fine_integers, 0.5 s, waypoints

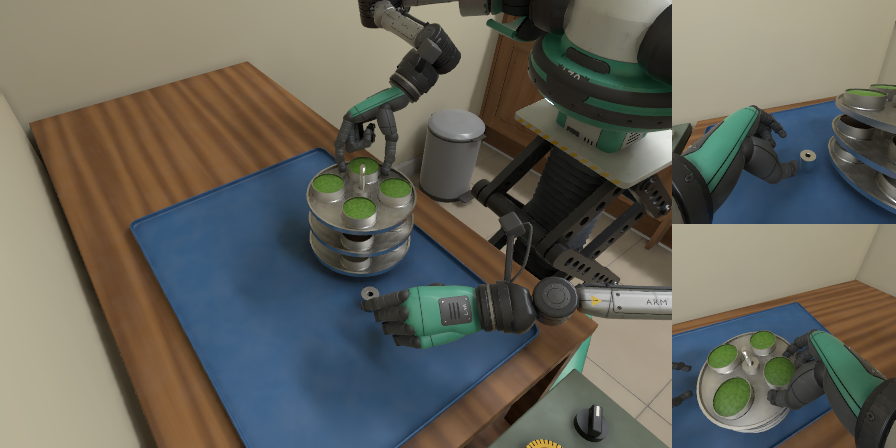R 501 -59 963, 33 48 -82, 82 -57 -1, 38, tips 15 10 125, 15 82 126, 6 45 64, -10 43 56, -22 41 51. L 582 149 881, 30 -67 -68, -92 -1 -40, 26, tips 15 -18 124, 15 -75 125, 7 -43 74, -10 -40 66, -22 -39 60. Camera 814 461 1410, -32 -64 -69, -89 45 -1
50111,-5877,96294,-24387,-12665,-7740,3812,1497,1024,12454,1527,8186,12581,617,4487,6364,-991,4252,5619,-2198,4106,5101,58248,14908,88056,17482,-20404,11283,2600,1507,-1812,12407,1539,-7487,12510,668,-4337,7396,-993,-3993,6632,-2153,-3902,6005

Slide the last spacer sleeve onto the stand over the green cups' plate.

49568,-7016,97023,-24367,-12709,-7667,4158,1501,754,12451,1515,8496,12573,616,4412,7330,-985,4009,6533,-2109,3950,5807,58180,14272,88480,17806,-20253,10517,2603,1530,-1800,12381,1542,-7491,12508,669,-4339,7389,-934,-3998,6591,-2131,-3904,6016
